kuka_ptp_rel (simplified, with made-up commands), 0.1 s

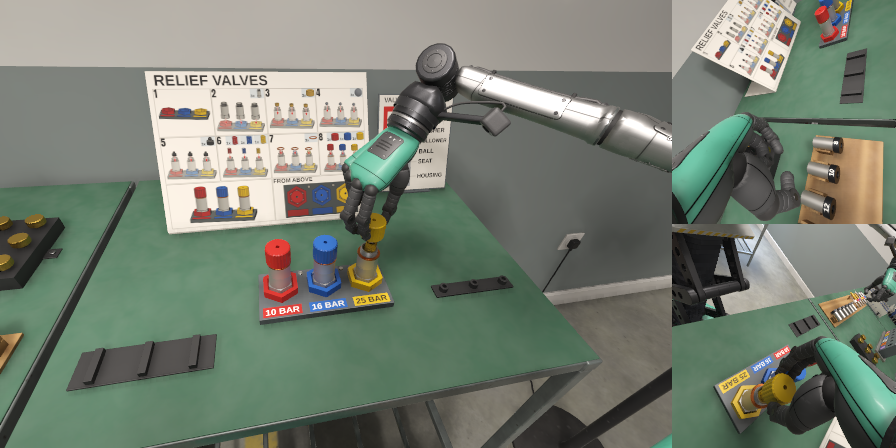R joints 105 61 -93 89 130 -87 -80, 474 -241 134, 0 0 -100, -32 95 0, 30, tips 15 23 124, 23 69 125, 6 68 125, -10 43 56, -22 42 51. L joints 115 74 -101 86 123 -71 -52, 521 361 152, 0 0 -100, -51 86 0, 13, tips 17 -27 107, 17 -67 108, 6 -43 74, -10 -41 66, -22 -40 59. Torso joints 223. Base. Head -22 31. Camera 149 -33 435, 71 -32 -63, -37 -93 6

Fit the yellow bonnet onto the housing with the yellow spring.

R: PTP_REL {A1 -0.06, A2 0.03, A3 0.00, A4 0.04, A5 0.08, A6 0.04, A7 0.09}
R: GRIP(15.5)
L: PTP_REL {A1 0.02, A2 0.06, A3 0.01, A4 0.06, A5 -0.01, A6 0.00, A7 0.01}
